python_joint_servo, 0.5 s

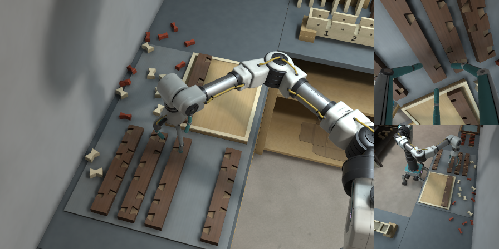R joints 104 39 -87 92 91 -101 110, 676 -232 893, -2 -10 -99, 53 -84 7, 87, tips 0 -50 199, 43 25 200, -43 25 199. Torso joints 226. Base. Camera 392 773 2259, 15 -61 -78, -96 -27 2
arm.servo_j([1.822, 0.684, -1.518, 1.600, 1.592, -1.770, 1.922])
arm.gripper.move(0.087)
arm.move_thumb(0.000, -0.050, 0.199)
arm.move_index(0.043, 0.025, 0.200)
arm.move_middle(-0.043, 0.025, 0.199)
torso.move(0.226)
base.move(0.000, 0.000, 0.000)

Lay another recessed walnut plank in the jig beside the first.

arm.servo_j([1.809, 0.609, -1.512, 1.524, 1.583, -1.756, 1.734])
arm.gripper.move(0.097)
arm.move_thumb(0.000, -0.055, 0.199)
arm.move_index(0.047, 0.027, 0.200)
arm.move_middle(-0.048, 0.028, 0.199)
